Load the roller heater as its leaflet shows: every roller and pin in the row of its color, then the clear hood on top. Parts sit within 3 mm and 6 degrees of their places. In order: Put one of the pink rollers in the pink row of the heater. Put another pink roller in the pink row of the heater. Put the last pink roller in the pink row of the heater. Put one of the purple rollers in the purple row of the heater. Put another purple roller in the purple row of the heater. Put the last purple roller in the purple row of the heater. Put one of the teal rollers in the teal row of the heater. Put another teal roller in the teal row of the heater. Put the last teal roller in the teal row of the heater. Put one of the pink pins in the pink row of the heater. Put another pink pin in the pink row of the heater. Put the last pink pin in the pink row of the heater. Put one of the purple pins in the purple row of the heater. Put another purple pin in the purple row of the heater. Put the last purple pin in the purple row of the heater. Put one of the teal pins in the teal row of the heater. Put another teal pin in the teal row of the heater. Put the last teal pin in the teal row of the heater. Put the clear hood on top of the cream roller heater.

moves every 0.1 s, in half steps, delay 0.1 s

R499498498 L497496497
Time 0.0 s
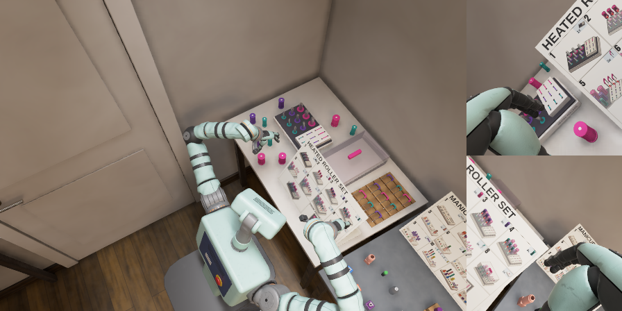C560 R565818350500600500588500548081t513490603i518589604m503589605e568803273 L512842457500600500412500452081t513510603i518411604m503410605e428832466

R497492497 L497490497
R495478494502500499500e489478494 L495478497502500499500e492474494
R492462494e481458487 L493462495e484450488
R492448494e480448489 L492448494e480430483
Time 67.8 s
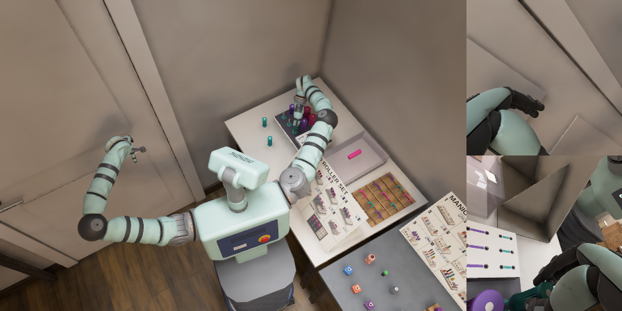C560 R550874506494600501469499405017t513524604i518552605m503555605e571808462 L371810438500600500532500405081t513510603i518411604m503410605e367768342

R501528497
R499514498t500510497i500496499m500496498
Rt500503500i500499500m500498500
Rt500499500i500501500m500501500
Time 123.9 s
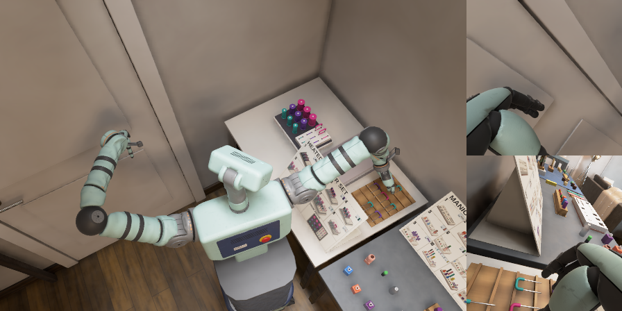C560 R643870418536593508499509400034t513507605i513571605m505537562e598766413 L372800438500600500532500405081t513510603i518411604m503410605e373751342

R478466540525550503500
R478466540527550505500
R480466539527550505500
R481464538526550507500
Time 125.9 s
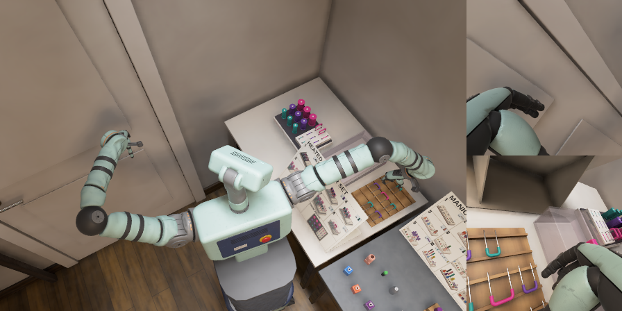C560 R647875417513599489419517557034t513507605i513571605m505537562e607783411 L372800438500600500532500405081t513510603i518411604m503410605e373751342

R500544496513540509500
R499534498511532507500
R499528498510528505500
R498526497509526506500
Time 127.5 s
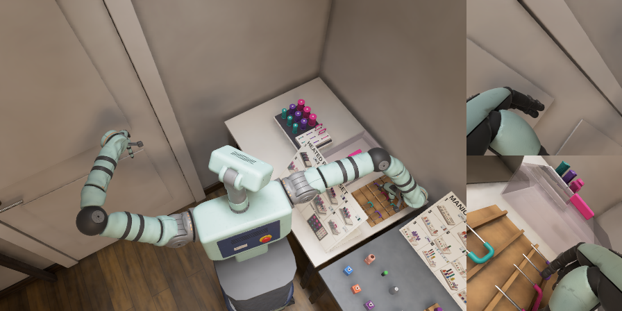C560 R644896415499600502454497589034t513507605i513571605m505537562e611801411 L372800438500600500532500405081t513510603i518411604m503410605e373751342

R506514501
R508504505
R504500502
hold
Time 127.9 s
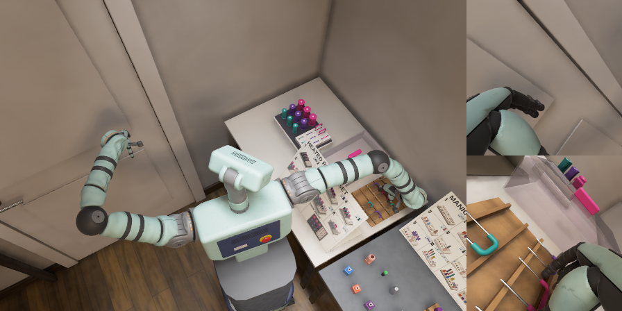C560 R645898416499600502454497589034t513507605i513571605m505537562e611804411 L372800438500600500532500405081t513510603i518411604m503410605e373751342

hold
Rt500502500i500497500
Rt500504500i500495500
Rt500504500i500495500
Rt500504500i500495500
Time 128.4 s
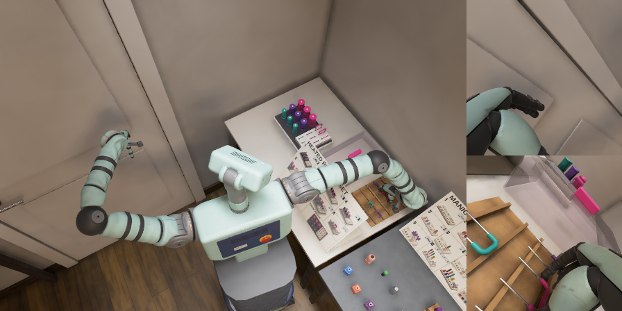C560 R645898416499600502454497589029t513510605i513567605m505537562e611804411 L372800438500600500532500405081t513510603i518411604m503410605e373751342

Rt500504500i500495500
Rt500504500i500495500
Rt500499500i500499500
Rt500504499i500496499
Rt501507499i501493499m500500497
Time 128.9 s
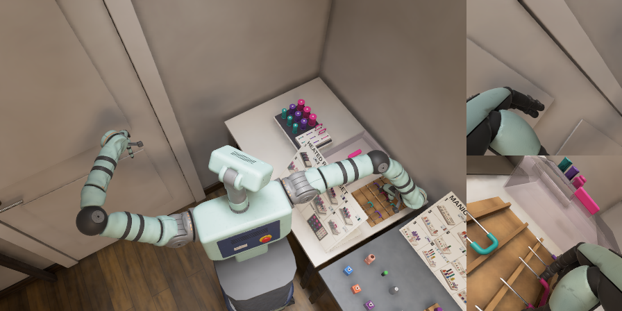C560 R645898416499600502454497589026t513512605i513564605m505537562e611804411 L372800438500600500532500405081t513510603i518411604m503410605e373751342

Ri501494499
R499496498t500508499i501493499
Rm500500497
hold
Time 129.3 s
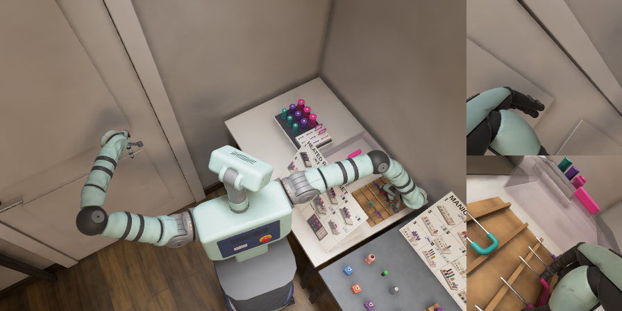C560 R645898416499600502454497589024t513513604i513563605m505537559e611804411 L372800438500600500532500405081t513510603i518411604m503410605e373751342

Rm500500497
hold
R500494500501500497500m500500498
R506484501509500480500
R512474504517500463500
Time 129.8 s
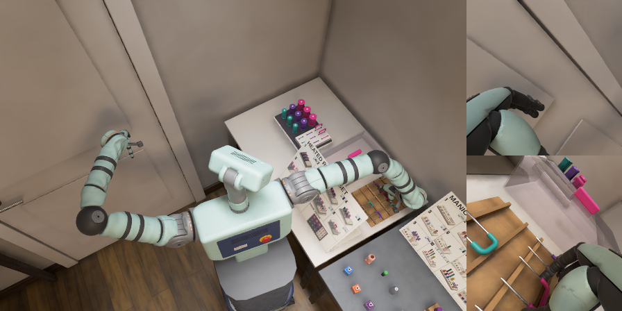C560 R645898416501600503454498589024t513513604i513563605m505537556e611801411 L372800438500600500532500405081t513510603i518411604m503410605e373751342

R512476504523500457500
R508482505523500457500
R502492499518500465500
R495500496513500473500
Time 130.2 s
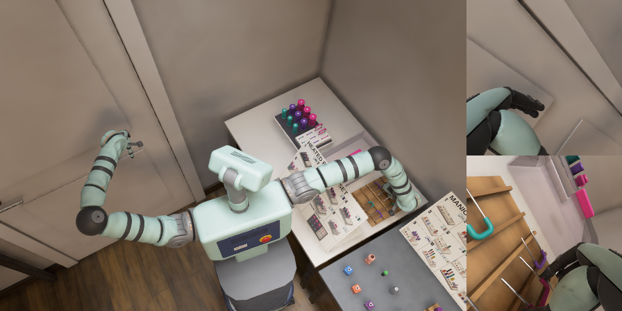C560 R649894418532593519453498588024t513513604i513563605m505537555e610795411 L372800438500600500532500405081t513510603i518411604m503410605e373751342

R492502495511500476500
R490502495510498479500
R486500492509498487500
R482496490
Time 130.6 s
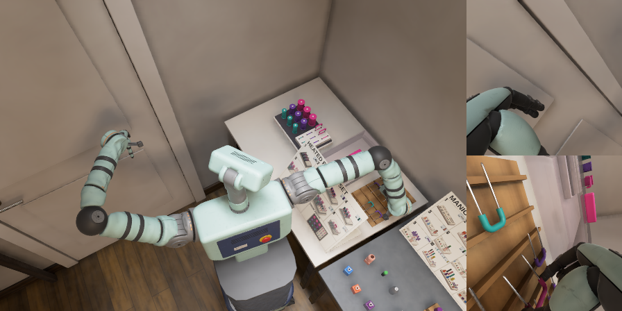C560 R647895417547584527452499588024t513513604i513563605m505537555e610796410 L372800438500600500532500405081t513510603i518411604m503410605e373751342

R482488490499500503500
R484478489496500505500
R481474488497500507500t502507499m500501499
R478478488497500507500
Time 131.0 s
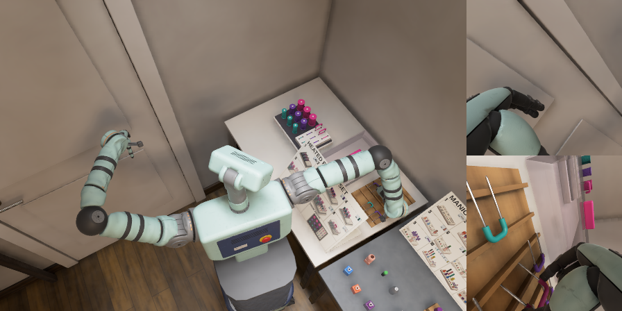C560 R644892415545585526453499588024t512514604i513563605m505537555e610791410 L372800438500600500532500405081t513510603i518411604m503410605e373751342

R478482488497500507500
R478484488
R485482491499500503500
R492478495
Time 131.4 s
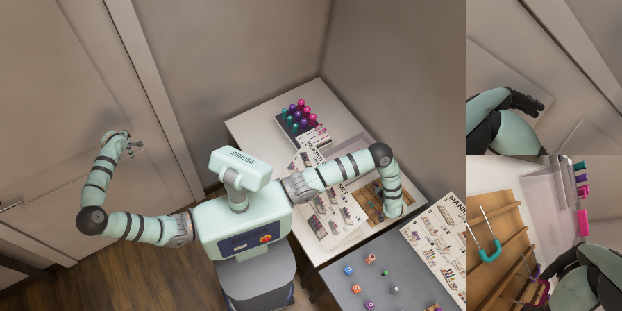C560 R639889412542587524453498588022t514515604i513561605m505538554e609787410 L372800438500600500532500405081t513510603i518411604m503410605e373751342

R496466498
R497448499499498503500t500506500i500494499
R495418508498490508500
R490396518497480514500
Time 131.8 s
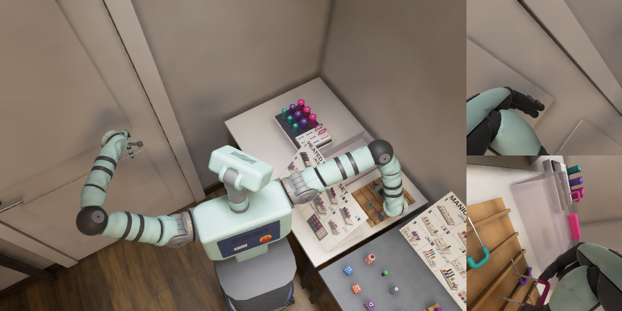C560 R638880413540588524452498588022t514515604i513561605m505538554e605777409 L372800438500600500532500405081t513510603i518411604m503410605e373751342

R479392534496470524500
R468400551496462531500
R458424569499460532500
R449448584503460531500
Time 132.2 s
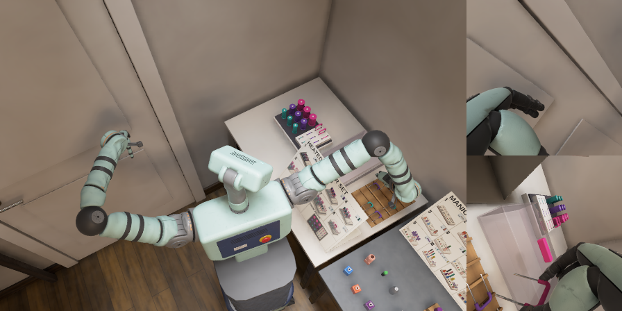C560 R632858422518594528434490574023t514514605i512561605m505538554e598763409 L372800438500600500532500405081t513510603i518411604m503410605e373751342

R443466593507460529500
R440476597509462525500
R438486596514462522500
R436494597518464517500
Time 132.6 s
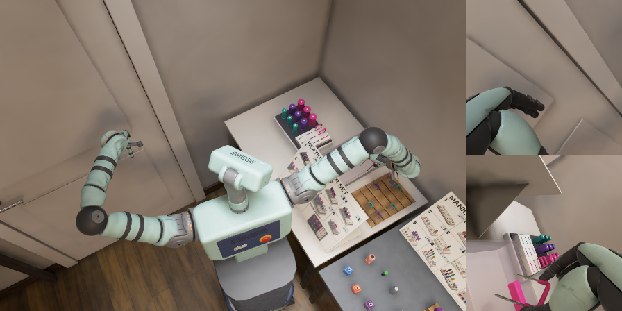C560 R619852443490594534419473552023t514514605i512561605m505538554e598763410 L372800438500600500532500405081t513510603i518411604m503410605e373751342

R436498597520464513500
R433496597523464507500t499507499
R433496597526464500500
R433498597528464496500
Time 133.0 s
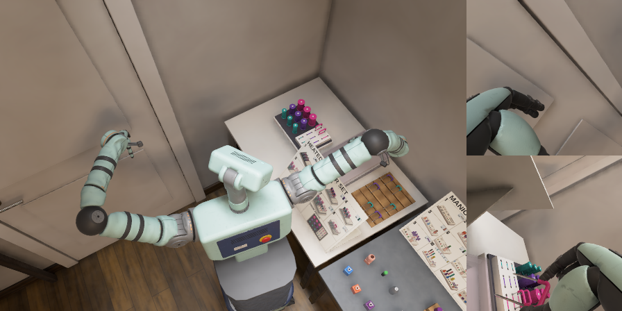C560 R604852465473587542411461522023t513514605i512561605m505538554e601770412 L372800438500600500532500405081t513510603i518411604m503410605e373751342

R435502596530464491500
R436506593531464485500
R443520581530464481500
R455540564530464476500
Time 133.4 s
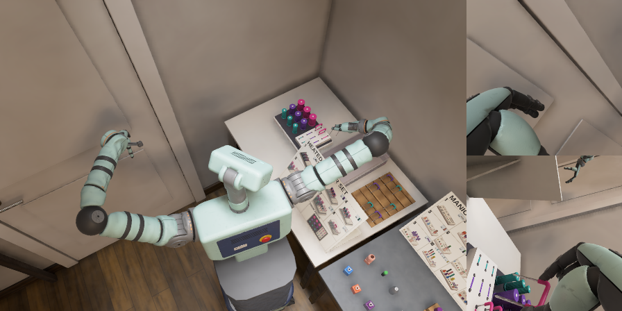C560 R590854486466579551406468488023t512515605i512561605m505538554e605783417 L372800438500600500532500405081t513510603i518411604m503410605e373751342

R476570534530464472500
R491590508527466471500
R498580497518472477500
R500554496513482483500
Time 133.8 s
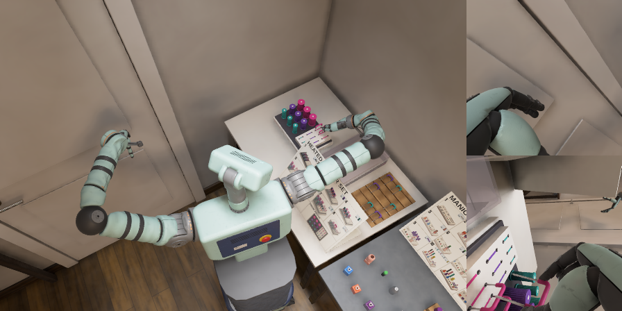C560 R585870493466575557410491458023t512515605i512561605m505538554e606798422 L372800438500600500532500405081t513510603i518411604m503410605e373751342

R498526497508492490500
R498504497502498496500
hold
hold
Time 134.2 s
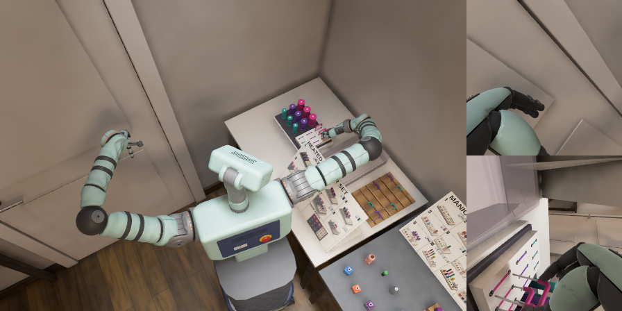C560 R585876493467574558412498452023t512515605i512561605m505538554e606799423 L372800438500600500532500405081t513510603i518411604m503410605e373751342

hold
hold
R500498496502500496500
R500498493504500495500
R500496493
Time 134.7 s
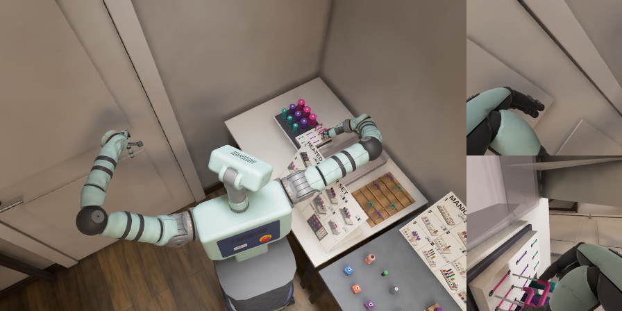C560 R585876492468574559412500452023t512515605i512561605m505538554e606798422 L372800438500600500532500405081t513510603i518411604m503410605e373751342

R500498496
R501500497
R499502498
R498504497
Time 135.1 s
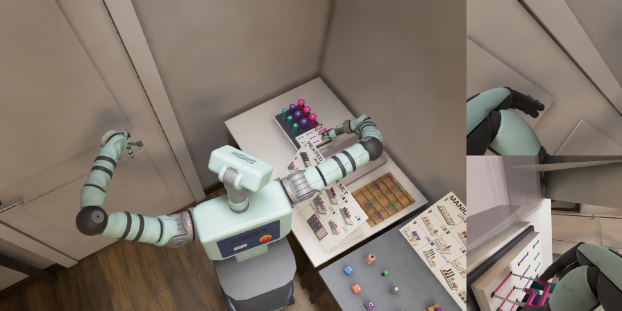C560 R585876492469574560412501452023t512515605i512561605m505538554e606799422 L372800438500600500532500405081t513510603i518411604m503410605e373751342

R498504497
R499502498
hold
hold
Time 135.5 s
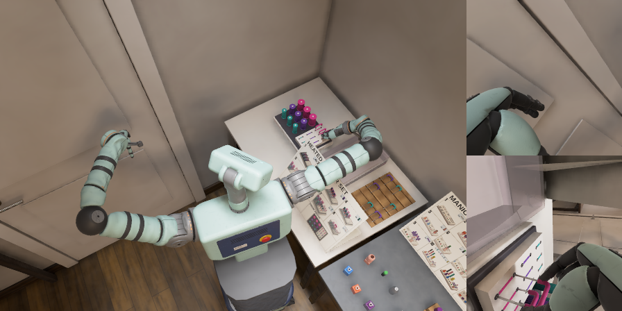C560 R585878492468574559412501452023t512515605i512561605m505538554e606800423 L372800438500600500532500405081t513510603i518411604m503410605e373751342

R501506497
R501516497
R499514498
R498508497t500505499i501495499
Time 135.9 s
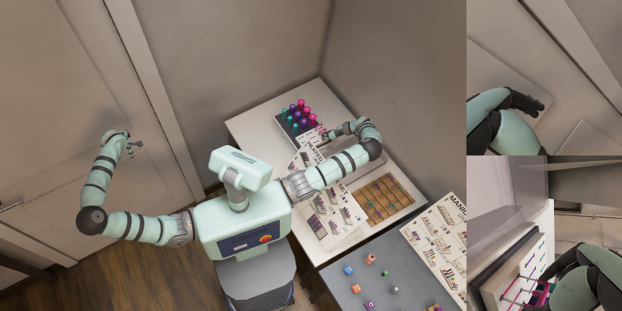C560 R585880492468574559412501452023t512515605i512561605m505538554e606802423 L372800438500600500532500405081t513510603i518411604m503410605e373751342

Rt500502500i500498500
Rt500499500i500501500
R499496498t500499500
Rt500498500i500502500
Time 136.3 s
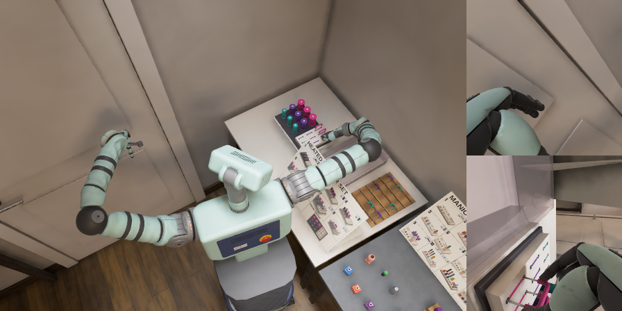C560 R585881492468574559412501452024t512513605i512562605m505538554e606802423 L372800438500600500532500405081t513510603i518411604m503410605e373751342

Rt500497500i500502500
Rt500496500i500504500
Rt500497500i500504500m500500501
Rt500499500i500504500m500499504
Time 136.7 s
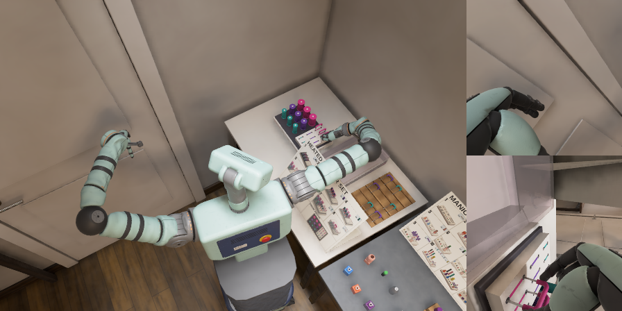C560 R585881492468574560412501452029t512510605i512565605m505538554e606802423 L372800438500600500532500405081t513510603i518411604m503410605e373751342

Rm500499506
Rm500499506
Rm500500504
hold
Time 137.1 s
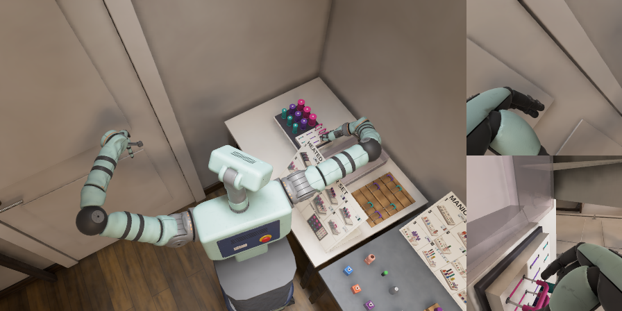C560 R585881492469574560412501452030t512510605i512568605m505536561e606802423 L372800438500600500532500405081t513510603i518411604m503410605e373751342

Rm500500501
Rm500500501
R499492498
R499472498
R501450494499502498500t500501500i500499500
R515438479492512503500
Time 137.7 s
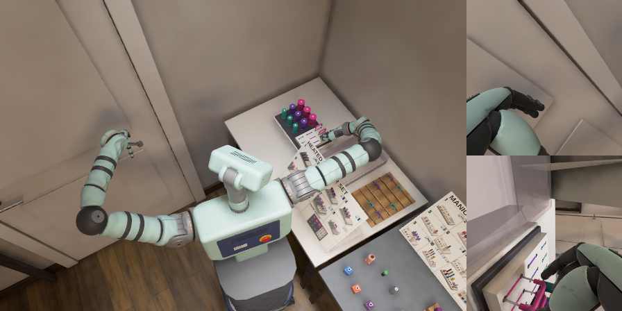C560 R585878492469574560412501453030t512510605i512568605m505537562e606798422 L372800438500600500532500405081t513510603i518411604m503410605e373751342

R531438459485522507500
R550458437477532508500
R563478424471540511500
R570488420470544512500
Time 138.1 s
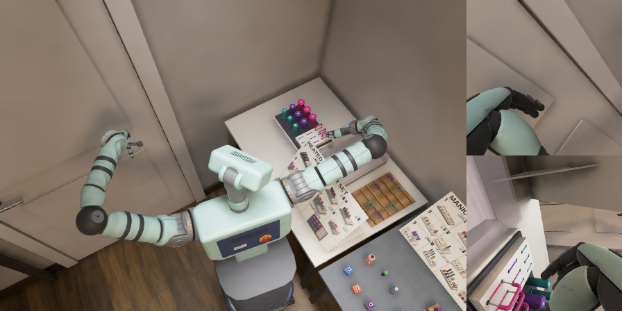C560 R594868482477581554404492472029t512510605i512567605m505537562e605783416 L372800438500600500532500405081t513510603i518411604m503410605e373751342

R570492420467546511500
R570494420467546511500
R570496420469544510500
R570496420469544510500
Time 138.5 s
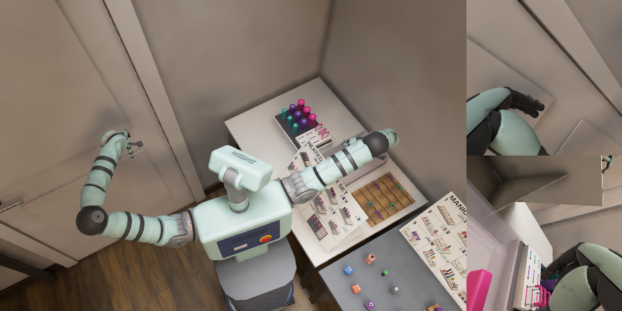C560 R610867464486591540402481510029t512510605i512567605m505537562e604777414 L372800438500600500532500405081t513510603i518411604m503410605e373751342

R570496420467546511500
R570504420467546511500
R571512422469544510500
R570518423469544510500
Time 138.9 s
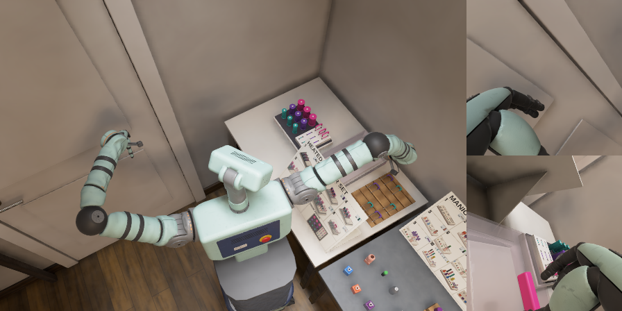C560 R626868446489597521414480548029t512510605i512567605m505537562e605779413 L372800438500600500532500405081t513510603i518411604m503410605e373751342

R566526428469546510500
R548556446469546510500
R531586466469544510500
R519588478472540508500
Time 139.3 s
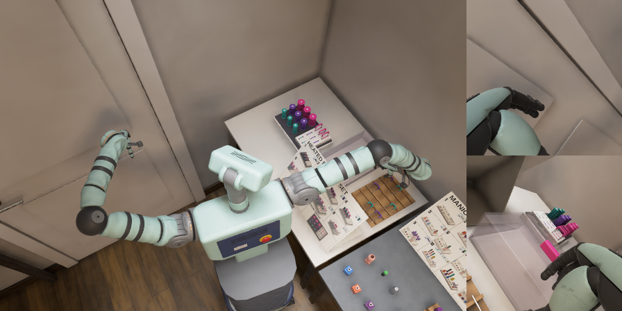C560 R639878432483599502438488578029t512510605i512567605m505537562e610793410 L372800438500600500532500405081t513510603i518411604m503410605e373751342

R514572484477532505500
R506542491487518501500
hold
hold
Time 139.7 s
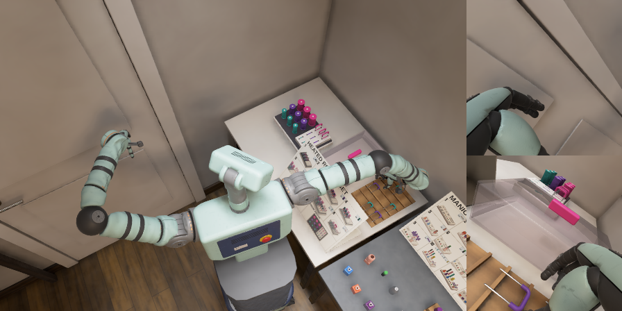C560 R642891429478597491454498589029t512510605i512567605m505537562e611801409 L372800438500600500532500405081t513510603i518411604m503410605e373751342

hold
R479512492500502500500
R463528486e497494507
R474528488e496506509
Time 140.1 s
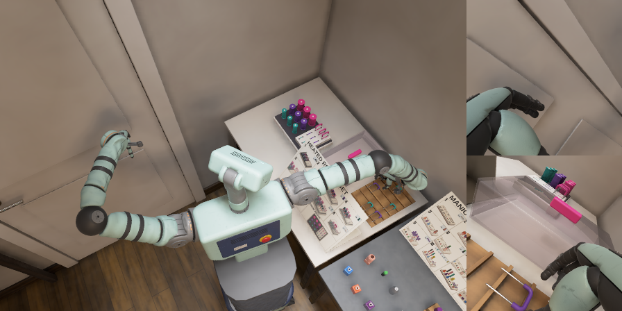C560 R638893428479597491455498589029t512510605i512567605m505537562e611800409 L372800438500600500532500405081t513510603i518411604m503410605e373751342

R493522497e499520503
R504514502
R508504505
R506500501
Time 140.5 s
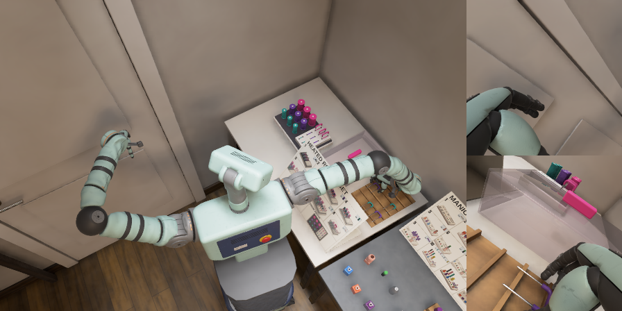C560 R637898428479597491455498589029t512510605i512567605m505537562e611804410 L372800438500600500532500405081t513510603i518411604m503410605e373751342

hold
hold
Rt500503500i500497500
Rt500505500i500495500
hold
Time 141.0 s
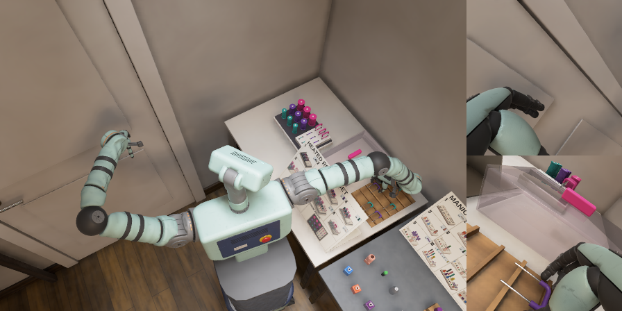C560 R638898428479597491455498589027t512512605i512566605m505537562e611804410 L372800438500600500532500405081t513510603i518411604m503410605e373751342

Rt500505500i500495500
Rt500504500i500495500
Rt500504500
Rt500501500i500499500
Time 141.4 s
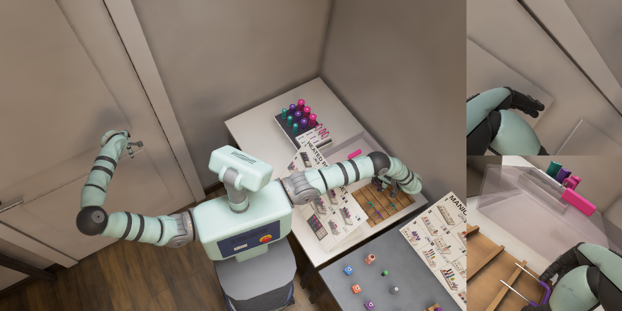C560 R638898428479597491455498589020t512516605i512561605m505537562e611804410 L372800438500600500532500405081t513510603i518411604m503410605e373751342

Rt501505499i501496499m500500499
Rt501507499i501494499m500500497
Rt501508499i501493499
Rm500500497
Rm500500497
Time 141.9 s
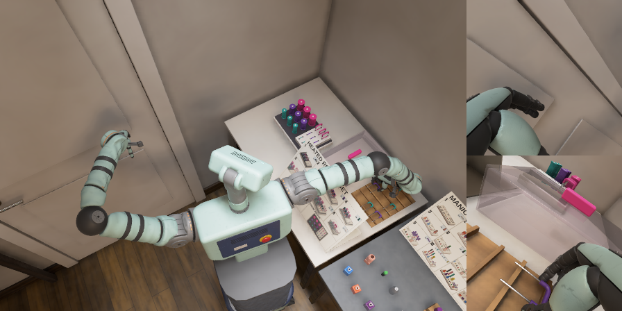C560 R638898428479597491455498589019t513518605i513561605m505537559e611804410 L372800438500600500532500405081t513510603i518411604m503410605e373751342

hold
R499494498501500497500t500506499m500500497
R503490501505500490500
R504484502510500482500
R504482502512500478500m500501498
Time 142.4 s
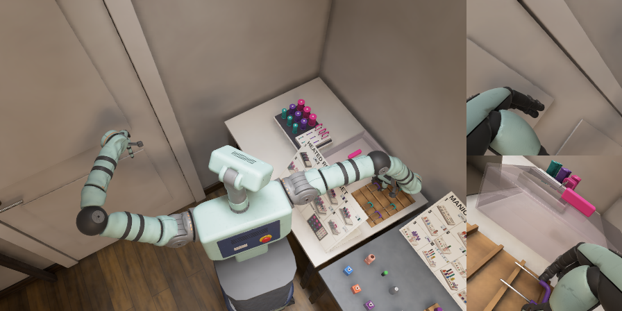C560 R639898429484598494455498589019t513518605i513561605m505537556e611800410 L372800438500600500532500405081t513510603i518411604m503410605e373751342

R506482501511500476500
R506484501512500478500
R506488501512500478500
R506490501509500477500
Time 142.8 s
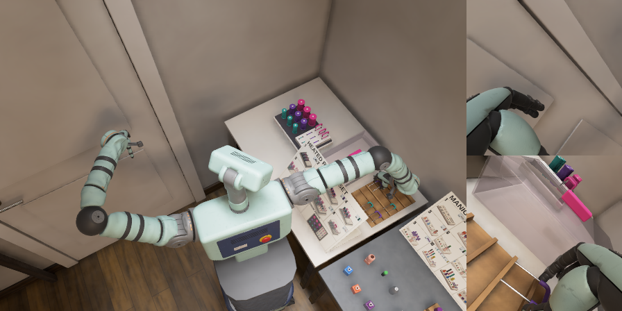C560 R641895430501600503455498589019t513518605i513561605m505538554e610793410 L372800438500600500532500405081t513510603i518411604m503410605e373751342

R503492501510500479500
R498494497512500478500
R494498494511500476500
R491500494511500476500
